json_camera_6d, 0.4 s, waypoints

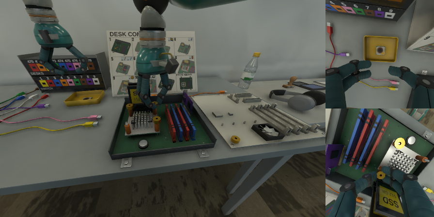R -23 -20 331, 0 84 55, -78 34 -52, 8, tips 0 -14 145, 12 12 146, -12 12 147. L -337 -130 402, -3 79 61, 98 -10 17, 33, tips 0 26 130, 12 -24 131, -12 -25 131. Base. Head -8 33. Camera 235, 0 -84 -54
{"right": {"position": [-0.023, -0.020, 0.331], "rotation": [0.623, 0.431, -0.652, -0.782, 0.341, -0.522], "gripper": 0.008, "thumb": [0.000, -0.014, 0.145], "index": [0.012, 0.012, 0.146], "middle": [-0.012, 0.012, 0.147]}, "left": {"position": [-0.337, -0.130, 0.402], "rotation": [-0.200, -0.606, 0.770, 0.979, -0.103, 0.174], "gripper": 0.033, "thumb": [0.000, 0.026, 0.130], "index": [0.012, -0.024, 0.131], "middle": [-0.012, -0.025, 0.131]}, "base": [0.000, 0.000, 0.000], "head": [-0.141, 0.575]}

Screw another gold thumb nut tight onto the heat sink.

{"right": {"position": [-0.023, -0.020, 0.329], "rotation": [-0.125, 0.545, -0.829, -0.992, -0.066, 0.107], "gripper": 0.000, "thumb": [0.000, -0.007, 0.143], "index": [0.012, 0.007, 0.145], "middle": [-0.012, 0.007, 0.145]}, "left": {"position": [-0.337, -0.130, 0.402], "rotation": [-0.202, -0.604, 0.771, 0.979, -0.102, 0.176], "gripper": 0.033, "thumb": [0.000, 0.026, 0.130], "index": [0.012, -0.024, 0.131], "middle": [-0.012, -0.024, 0.131]}, "base": [0.000, 0.000, 0.000], "head": [-0.141, 0.574]}
